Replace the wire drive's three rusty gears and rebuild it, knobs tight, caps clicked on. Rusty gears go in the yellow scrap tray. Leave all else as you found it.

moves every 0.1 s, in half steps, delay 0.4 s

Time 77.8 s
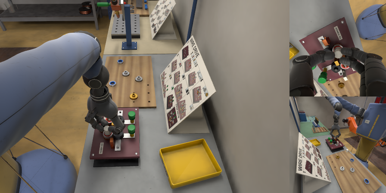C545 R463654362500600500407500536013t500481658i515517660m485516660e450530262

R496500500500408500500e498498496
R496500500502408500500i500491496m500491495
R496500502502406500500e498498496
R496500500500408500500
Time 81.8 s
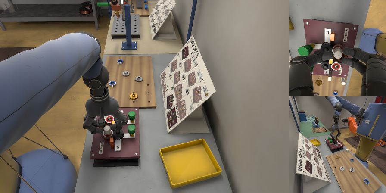C545 R463654362500600501400500502024t500476658i515522660m485522660e449530261

R496498500500592500500
R496498500500582500500i500495500m500495500
R496498500498548500500t500499500i500500499m500500499e502506498
Rt500501499i500499499m500499499
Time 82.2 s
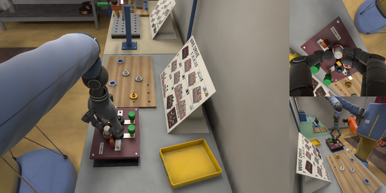C545 R463654362500600500425500566024t500476658i515522660m485522660e449531261

R498496504500502500500
R498496502t500502499i500498500m500498499
R498498502500490500500t500503499m500498500
R498498502500454500500
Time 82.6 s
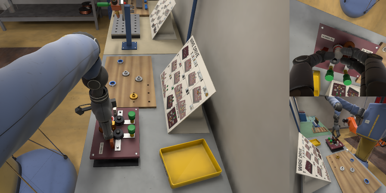C545 R462654361500600500472500596015t500480658i515517660m485518660e450532261

R498498502500420500500t500503499i500498499m500497499e498496498
R498498502500408500500t500504499i500497499
R496498502500406500500t500504498e498496498
R496498502500406500500t500505498i500496498m500496498
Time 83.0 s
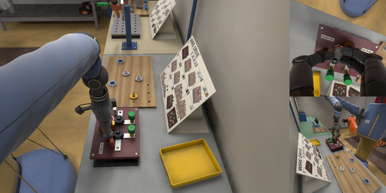C545 R462654361500600500470500595014t500480658i515517659m485517659e450532261

R496498502500406500500i500495498e498498498
R496498502502406500500t500506498m500495498
R496498502502406500500e496498496
R496498502500406498500t500507497i500494497
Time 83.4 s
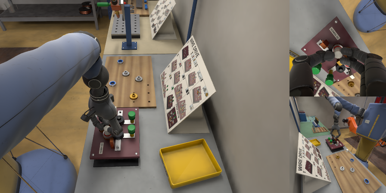C545 R463654362500600500418500557013t500481658i515517660m485517660e450531261

R496498502500406498500e498494500
R496498502500406500500t500508496m500494497
R496498502500404500500
R496498502500404500500i500493496m500493496e498498498
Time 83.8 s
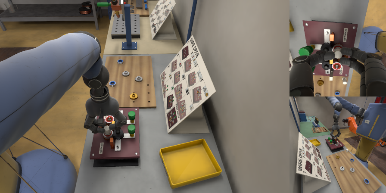C545 R463654362500600501401500488013t500481658i515516660m485516660e449529262

R496498502502406500500
R496498502502406500500t500510495i500492496m500492496e496494498
R496498502500406500500
R496498502500406498500
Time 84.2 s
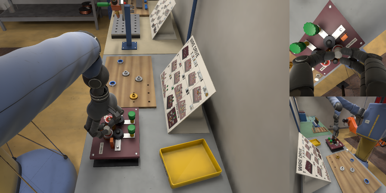C545 R463654362500600500434500425013t500481658i515517660m485516660e449528263

R496498502500406500500e498498496
R496498500500406500500
R496498500502406500500e496496496
R496498500502406500500
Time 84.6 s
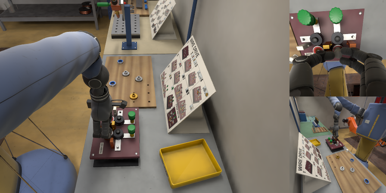C545 R462654362499600500500500400013t500481658i515517660m485516660e449526264

R496498500500406500500i500491495m500491495
R498498500500412500500e498498500
R498498502500446500500
hold
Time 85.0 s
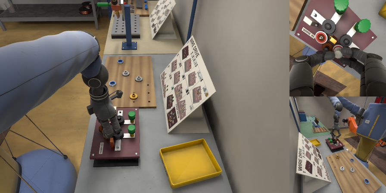C545 R462654362500600500567500425013t500481658i515517660m485517660e448524264

hold
hold
R496482500500500500500t500507497i500493497m500494497
R496464504
